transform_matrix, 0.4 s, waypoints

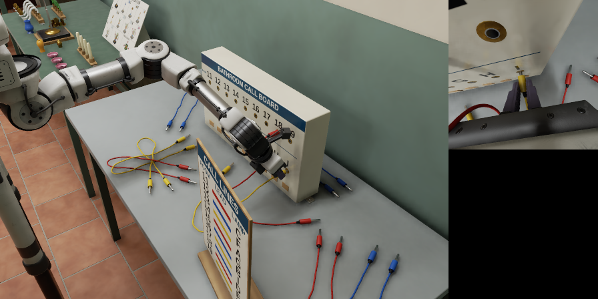R 792 -346 103, 54 -1 -84, -3 -100 0, 14. Base. Camera 153 -1014 885, 44 66 -60, 82 -57 -2
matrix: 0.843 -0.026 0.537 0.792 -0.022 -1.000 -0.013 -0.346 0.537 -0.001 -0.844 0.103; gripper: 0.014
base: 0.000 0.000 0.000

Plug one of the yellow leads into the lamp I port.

matrix: 0.836 -0.029 0.548 0.812 -0.023 -1.000 -0.018 -0.347 0.549 0.002 -0.836 0.102; gripper: 0.000
